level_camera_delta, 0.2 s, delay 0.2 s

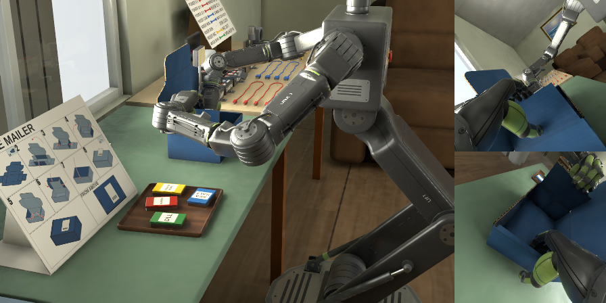R -56 708 1971, 1 100 4, -26 4 -97, 50, tips 15 14 124, 21 78 125, 4 80 125, -12 79 122, -28 82 109. L -97 591 1766, 19 72 67, -19 70 -69, 69, tips 15 -3 124, 21 -88 125, 4 -87 125, -12 -88 121, -27 -90 109. Base. Camera 727, 0 37 93, 100 1 0

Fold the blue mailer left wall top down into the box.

R502516502504500499508t500499500i498515500m500502502r500500500l501499500 L482479441491500502477t501485500i500508500m500504500r500507500l500507500 B500500500
